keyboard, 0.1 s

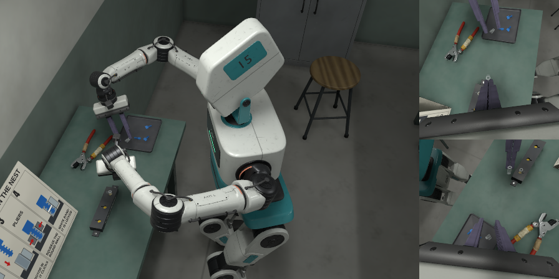R -318 1303 1167, 24 94 -22, -96 20 -22, 33. L -313 1308 977, -11 91 40, 98 4 20, 1. Base. Camera 1403, 1 75 66, 100 -2 0

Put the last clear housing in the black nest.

R> a1 f3 w9 q7 j3 x1 L> a6 f1 s7 k3 e8 j2 x1
